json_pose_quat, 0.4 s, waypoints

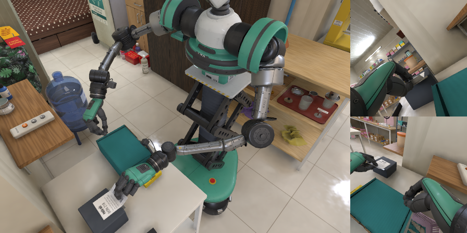R 554 -124 131, -4 41 -91, 99 12 1, 0, tips 15 41 124, 23 51 125, 7 50 125, -10 41 60, -22 40 54. L 653 120 88, 77 0 -64, -64 0 -77, 0, tips 16 -42 123, 24 -53 125, 7 -54 125, -10 -40 61, -21 -40 55. Base. Camera 755 507 811, -48 -51 -71, -71 70 -2
{"right": {"position": [0.554, -0.124, 0.131], "rotation": [0.155, -0.647, -0.732, -0.146], "gripper": 0.000, "thumb": [0.015, 0.041, 0.124], "index": [0.023, 0.051, 0.125], "middle": [0.007, 0.050, 0.125], "ring": [-0.010, 0.041, 0.060], "little": [-0.022, 0.040, 0.054]}, "left": {"position": [0.653, 0.120, 0.088], "rotation": [0.300, -0.642, 0.639, -0.299], "gripper": 0.000, "thumb": [0.016, -0.042, 0.123], "index": [0.024, -0.053, 0.125], "middle": [0.007, -0.054, 0.125], "ring": [-0.010, -0.040, 0.061], "little": [-0.021, -0.040, 0.055]}, "base": [0.000, 0.000, 0.000]}

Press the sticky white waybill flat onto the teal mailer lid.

{"right": {"position": [0.553, -0.124, 0.132], "rotation": [0.154, -0.647, -0.732, -0.146], "thumb": [0.015, 0.045, 0.123], "index": [0.023, 0.048, 0.124], "middle": [0.006, 0.049, 0.124], "little": [-0.021, 0.040, 0.054]}, "left": {"position": [0.637, 0.119, 0.127], "thumb": [0.016, -0.048, 0.121], "index": [0.022, -0.047, 0.123], "middle": [0.006, -0.049, 0.123], "ring": [-0.010, -0.040, 0.058], "little": [-0.021, -0.040, 0.052]}}
